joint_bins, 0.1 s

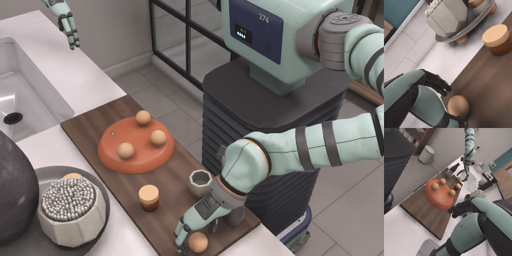R joints 103 88 -90 93 -63 85 88, 481 -297 197, 0 0 -100, 7 100 0, 81, tips 13 -10 103, 18 89 104, 3 90 105. L joints 95 86 -102 116 69 -48 78, 520 297 50, 0 0 -100, -100 10 0, 51, tips 13 -8 105, 18 -71 105, 3 -71 105. Torso joints 227. Base. Camera 771 604 696, -45 -58 -68, -79 61 0

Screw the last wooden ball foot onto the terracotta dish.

128 128 128 128 128 128 128 255 128 128 128 128 128 128 128 128 128 125 127 128 127 124 129 130 97 129 125 128 128 132 128 128 132 128 128 128 128 128
